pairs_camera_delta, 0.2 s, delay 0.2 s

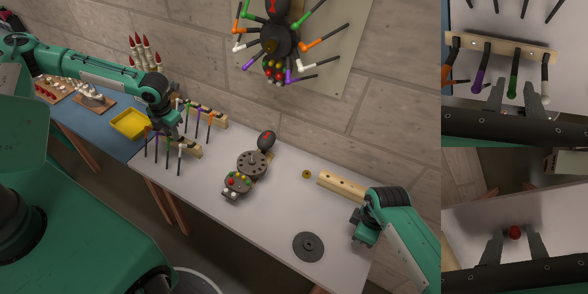R 392 256 772, 8 63 77, -57 66 -48, 36. L -169 -41 937, 10 61 78, 82 40 -42, 30. Base. Camera 801, -8 -64 -76

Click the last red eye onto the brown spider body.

R: position x=+0 y=+0 z=+0 grip=-36 | L: position x=+0 y=+0 z=+0 | base forward=+0 left=+0 turn_left=+0.0
